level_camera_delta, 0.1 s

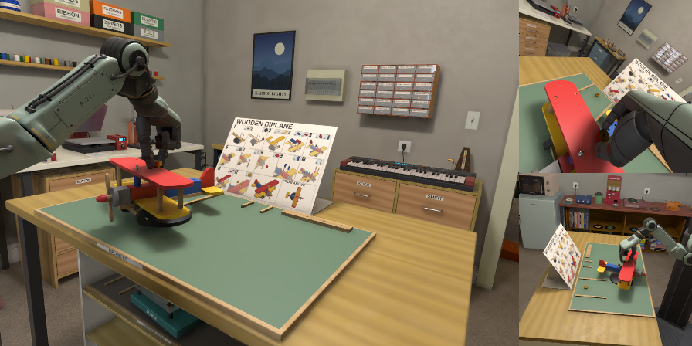R -251 161 809, -1 100 1, 32 -1 95, 14, tips 19 34 149, 22 81 150, 8 54 85, -14 50 75. Base. Camera 332, 1 22 98, 100 -5 0

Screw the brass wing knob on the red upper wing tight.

R500500500500500500494t485505500i514495500m500500500r500500499 B500500500
